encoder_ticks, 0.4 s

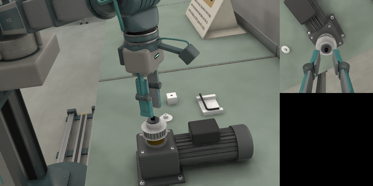R joints 52 102 158 158 0 -101 158, 520 -598 167, 0 0 -100, -50 -87 0, 26. Torso joints 599. Camera 520 -1158 503, -3 88 -48, 99 -4 -13
2638,3204,158,158,2048,895,3847,26,599

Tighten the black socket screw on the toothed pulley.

2638,3249,164,164,2048,850,3847,26,599
